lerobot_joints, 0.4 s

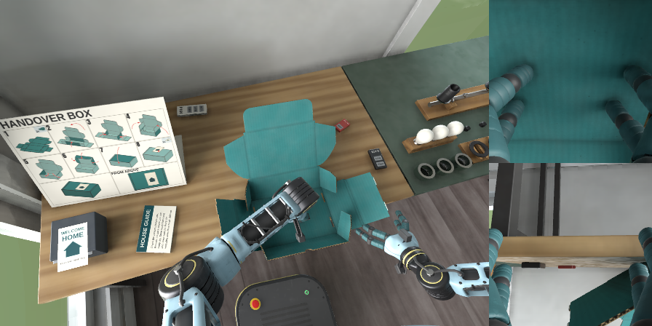R joints 16 66 -95 111 -48 -58 32, 314 -280 787, 77 0 -63, -1 100 -1, 112, tips 19 -66 131, 19 66 131, -19 65 131, -19 -66 131. L joints 35 12 -72 81 37 -83 -26, 383 6 797, 0 0 -100, -2 100 0, 77, tips 19 54 131, 19 -40 132, -19 -53 132, -19 42 131. Torso joints 804. Base. Camera 221 182 1607, 41 -10 -91, -19 -98 2
{"right_j1.pos": 15.7, "right_j2.pos": 65.6, "right_j3.pos": -94.8, "right_j4.pos": 110.7, "right_j5.pos": -48.4, "right_j6.pos": -58.1, "right_j7.pos": 32.3, "right_grip.pos": 100, "right_thumb_x.pos": 18.6, "right_thumb_y.pos": -65.8, "right_thumb_z.pos": 130.9, "right_index_x.pos": 18.6, "right_index_y.pos": 66.1, "right_index_z.pos": 130.7, "right_middle_x.pos": -18.6, "right_middle_y.pos": 65.4, "right_middle_z.pos": 131.3, "right_ring_x.pos": -18.6, "right_ring_y.pos": -65.8, "right_ring_z.pos": 131.2, "left_j1.pos": 34.7, "left_j2.pos": 12.1, "left_j3.pos": -71.9, "left_j4.pos": 81.2, "left_j5.pos": 36.9, "left_j6.pos": -83.3, "left_j7.pos": -26.0, "left_grip.pos": 69, "left_thumb_x.pos": 18.6, "left_thumb_y.pos": 53.5, "left_thumb_z.pos": 131.4, "left_index_x.pos": 18.6, "left_index_y.pos": -39.7, "left_index_z.pos": 131.6, "left_middle_x.pos": -18.6, "left_middle_y.pos": -53.3, "left_middle_z.pos": 131.5, "left_ring_x.pos": -18.6, "left_ring_y.pos": 42.4, "left_ring_z.pos": 131.4, "t1.pos": 804.1, "forward.pos": 0.0, "left.pos": 0.0, "turn_left.pos": 0.0}

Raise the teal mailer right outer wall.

{"right_j1.pos": 36.6, "right_j2.pos": 66.6, "right_j3.pos": -88.1, "right_j4.pos": 125.0, "right_j5.pos": 18.5, "right_j6.pos": -60.0, "right_j7.pos": -11.1, "right_grip.pos": 100, "right_thumb_x.pos": 18.6, "right_thumb_y.pos": -65.5, "right_thumb_z.pos": 130.9, "right_index_x.pos": 18.6, "right_index_y.pos": 67.0, "right_index_z.pos": 130.4, "right_middle_x.pos": -18.6, "right_middle_y.pos": 66.3, "right_middle_z.pos": 131.2, "right_ring_x.pos": -18.6, "right_ring_y.pos": -65.4, "right_ring_z.pos": 131.4, "left_j1.pos": 34.2, "left_j2.pos": 11.7, "left_j3.pos": -72.4, "left_j4.pos": 79.0, "left_j5.pos": 36.6, "left_j6.pos": -81.9, "left_j7.pos": -26.6, "left_grip.pos": 81, "left_thumb_x.pos": 18.6, "left_thumb_y.pos": 52.9, "left_thumb_z.pos": 131.3, "left_index_x.pos": 18.6, "left_index_y.pos": -53.8, "left_index_z.pos": 131.6, "left_middle_x.pos": -18.6, "left_middle_y.pos": -52.4, "left_middle_z.pos": 131.2, "left_ring_x.pos": -18.6, "left_ring_y.pos": 53.4, "left_ring_z.pos": 131.5, "t1.pos": 803.0, "forward.pos": 0.1, "left.pos": 0.0, "turn_left.pos": 0.0}
